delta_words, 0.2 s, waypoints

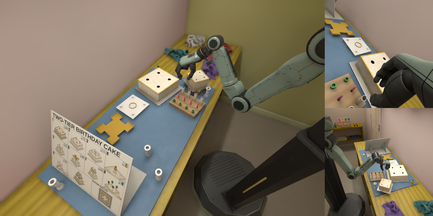R 137 604 784, -3 100 1, -97 -3 25, 29, tips 20 33 149, 31 80 150, 8 81 150, -14 49 80. Base. Camera 790, 0 75 66, 100 1 0

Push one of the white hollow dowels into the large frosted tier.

R right 1 down 18 open 1t500500500i500500500m500500500r500500500 B500500500
